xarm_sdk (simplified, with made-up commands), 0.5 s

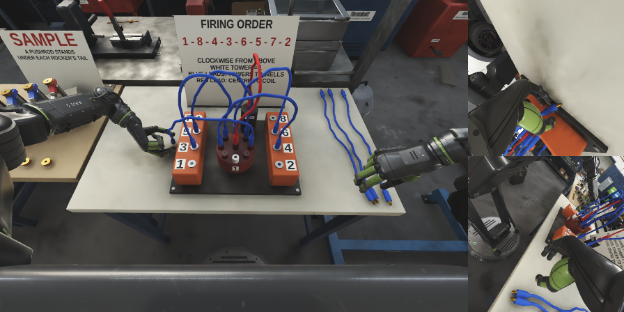R 295 -354 973, 0 0 -100, -1 100 0, 40, tips 15 19 124, 24 75 126, 6 75 125, -10 40 66, -21 39 60. L 494 215 893, 22 -89 -40, 90 2 44, 32, tips 15 -22 124, 24 -69 125, 6 -71 125, -10 -40 66, -21 -39 60. Base. Head 0 57. Camera 93 -1 1428, 54 0 -84, 0 -100 0
right.set_servo_cartesian([294.9, -354.0, 972.6, -179.8, 0.2, -179.7])
right.set_gripper_position(358)
right.move_thumb(15.1, 19.2, 124.4)
right.move_index(24.1, 74.7, 125.6)
right.move_middle(6.0, 74.5, 125.4)
right.move_ring(-9.8, 39.8, 66.0)
right.move_little(-21.0, 38.7, 59.9)
left.set_servo_cartesian([494.0, 214.9, 893.1, 132.1, 53.7, 49.8])
left.set_gripper_position(287)
left.move_thumb(15.1, -22.4, 124.1)
left.move_index(24.0, -68.6, 125.4)
left.move_middle(6.4, -71.1, 124.9)
left.move_ring(-9.7, -40.2, 66.2)
left.move_little(-21.4, -38.7, 60.0)
base.move(0.0, 0.0, 0.0)
head.move(0.0, 57.2)

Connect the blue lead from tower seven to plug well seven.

right.set_servo_cartesian([295.0, -354.0, 972.6, -179.9, 0.2, -179.7])
right.set_gripper_position(359)
right.move_thumb(15.3, 18.4, 124.4)
right.move_index(24.2, 74.7, 125.6)
right.move_middle(6.0, 74.5, 125.5)
right.move_ring(-9.9, 39.9, 65.5)
right.move_little(-20.6, 38.6, 60.0)
left.set_servo_cartesian([494.8, 213.6, 891.7, 132.6, 53.4, 50.2])
left.set_gripper_position(164)
left.move_thumb(15.3, -28.9, 124.2)
left.move_index(24.0, -59.1, 125.5)
left.move_middle(6.4, -63.5, 124.9)
left.move_ring(-9.7, -40.3, 65.7)
left.move_little(-21.2, -38.7, 60.0)
